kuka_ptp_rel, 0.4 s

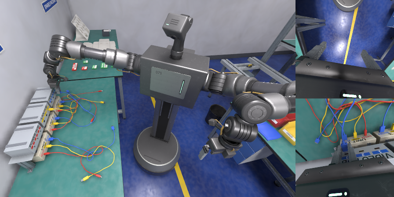R joints -57 126 -66 75 42 23 -172, 239 -823 141, 7 -10 -99, 83 55 0, 19. L joints 133 44 -117 133 -73 25 -156, 401 292 312, 0 0 -100, -49 87 0, 110. Torso joints 787. Camera 735 77 883, -67 -22 -71, -35 93 5

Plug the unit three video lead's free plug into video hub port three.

R: PTP_REL {A1 -0.02, A2 -0.18, A3 0.15, A4 -0.50, A5 -0.06, A6 0.31, A7 0.16}
R: GRIP(0.0)
